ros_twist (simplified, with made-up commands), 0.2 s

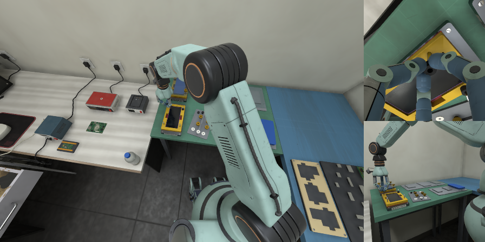R 501 304 897, 0 0 -100, 14 -99 0, 8, tips 0 -6 146, 14 7 147, -14 7 147. Base. Camera 39 210 1503, 49 0 -87, -1 -100 0

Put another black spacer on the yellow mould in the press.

twist: {linear: {x: 0.000, y: 0.000, z: -0.014}, angular: {x: 0.00, y: 0.00, z: 0.00}}
gripper: {position: 0.000}
thumb: {thumb_x: 0.000, thumb_y: 0.000, thumb_z: 0.000}
index: {index_x: 0.000, index_y: 0.000, index_z: 0.000}
middle: {middle_x: 0.000, middle_y: 0.000, middle_z: 0.000}
cmd_vel: {linear: {x: 0.000, y: 0.000}, angular: {z: 0.00}}
